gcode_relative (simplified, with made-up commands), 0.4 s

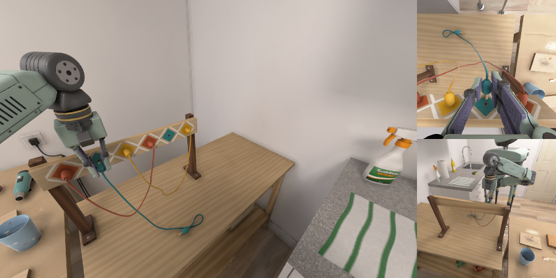R 663 103 1074, 3 1 -100, -28 96 0, 19. Base. Camera 238 -37 1361, 78 -35 -51, -41 -91 0

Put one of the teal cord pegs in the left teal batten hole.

G91 G1 X7.3 Y1.7 Z0.0 A0.0 B0.0 C0.0 S0.5
